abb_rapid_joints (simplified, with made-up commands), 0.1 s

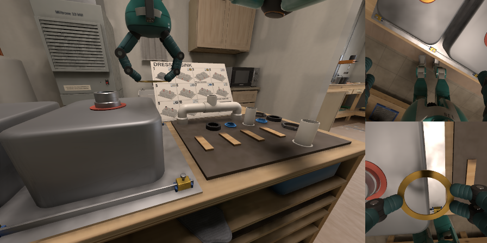R joints 93 74 -60 109 -77 99 -2, 437 -241 190, 0 0 -100, -50 -87 0, 54, tips 0 -36 136, 12 35 137, -12 35 137. L joints 122 46 -66 77 -68 111 -25, 468 71 349, 0 0 -100, 0 -100 0, 126, tips 0 75 145, 12 -74 147, -12 -74 147. Torso joints 466. Base. Head -46 20. Camera 172 -67 196, 65 -67 -34, -72 -70 0
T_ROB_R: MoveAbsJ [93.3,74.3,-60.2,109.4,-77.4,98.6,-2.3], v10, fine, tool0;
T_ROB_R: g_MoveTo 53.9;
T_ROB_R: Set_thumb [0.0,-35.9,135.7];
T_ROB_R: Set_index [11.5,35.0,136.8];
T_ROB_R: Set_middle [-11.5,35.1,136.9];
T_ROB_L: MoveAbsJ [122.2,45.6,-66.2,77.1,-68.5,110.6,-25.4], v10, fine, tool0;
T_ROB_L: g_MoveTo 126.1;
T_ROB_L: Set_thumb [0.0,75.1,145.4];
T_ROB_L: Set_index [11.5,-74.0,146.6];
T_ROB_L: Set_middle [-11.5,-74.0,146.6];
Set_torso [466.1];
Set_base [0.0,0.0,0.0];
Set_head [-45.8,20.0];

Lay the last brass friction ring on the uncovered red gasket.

T_ROB_R: MoveAbsJ [96.6,64.6,-61.3,101.4,-79.2,99.9,-0.4], v400, fine, tool0;
T_ROB_R: g_MoveTo 38.9;
T_ROB_R: Set_thumb [0.0,-33.4,135.4];
T_ROB_R: Set_index [11.5,34.2,136.7];
T_ROB_R: Set_middle [-11.5,33.3,136.5];
